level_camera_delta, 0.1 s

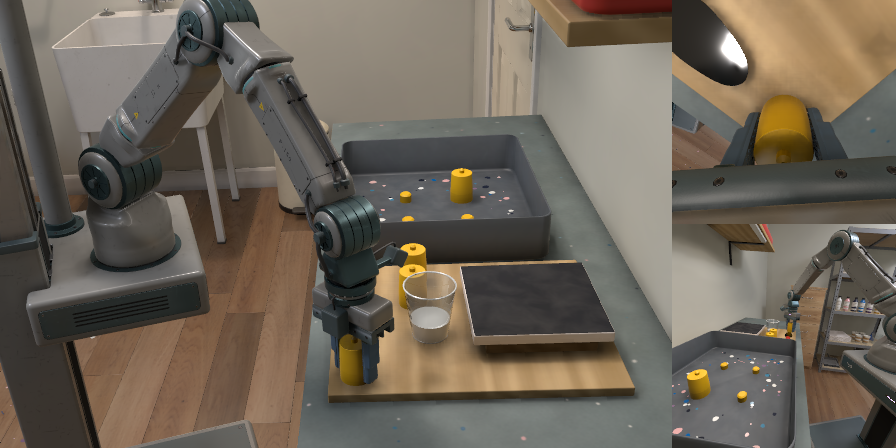R -13 701 920, 0 100 1, 72 0 -69, 45. Base. Camera 734, -3 46 89, 100 6 0

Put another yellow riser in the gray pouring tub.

R500495501500500500490 B500500500
